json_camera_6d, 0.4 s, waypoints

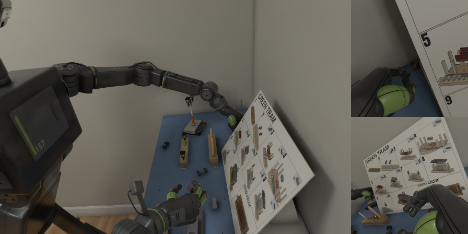R 33 199 669, 14 -17 97, 99 -7 -15, 30, tips 15 24 124, 24 69 125, 6 69 126, -10 40 66, -21 39 59. L 255 80 992, 7 96 25, -100 7 2, 0, tips 33 -80 94, 29 -113 120, 5 -40 66, -10 -37 61, -22 -37 58. Base. Camera 635, -14 -86 -49
{"right": {"position": [0.033, 0.199, 0.669], "rotation": [-0.100, -0.982, -0.160, 0.985, -0.075, -0.154], "gripper": 0.030, "thumb": [0.015, 0.024, 0.124], "index": [0.024, 0.069, 0.125], "middle": [0.006, 0.069, 0.126], "ring": [-0.010, 0.040, 0.066], "little": [-0.021, 0.039, 0.059]}, "left": {"position": [0.255, 0.080, 0.992], "rotation": [0.004, 0.254, -0.967, -0.997, 0.073, 0.016], "gripper": 0.000, "thumb": [0.033, -0.080, 0.094], "index": [0.029, -0.113, 0.120], "middle": [0.005, -0.040, 0.066], "ring": [-0.010, -0.037, 0.061], "little": [-0.022, -0.037, 0.058]}, "base": [0.000, 0.000, 0.000]}

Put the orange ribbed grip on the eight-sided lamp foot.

{"right": {"position": [0.033, 0.199, 0.669], "rotation": [-0.100, -0.982, -0.161, 0.985, -0.075, -0.155], "gripper": 0.030, "thumb": [0.015, 0.024, 0.124], "index": [0.024, 0.069, 0.125], "middle": [0.006, 0.069, 0.126], "ring": [-0.010, 0.040, 0.065], "little": [-0.021, 0.039, 0.059]}, "left": {"position": [0.266, 0.084, 0.990], "rotation": [-0.032, 0.277, -0.960, -0.996, 0.073, 0.054], "gripper": 0.000, "thumb": [0.033, -0.078, 0.095], "index": [0.029, -0.110, 0.121], "middle": [0.005, -0.040, 0.064], "ring": [-0.010, -0.037, 0.060], "little": [-0.023, -0.037, 0.055]}, "base": [0.000, 0.000, 0.000]}
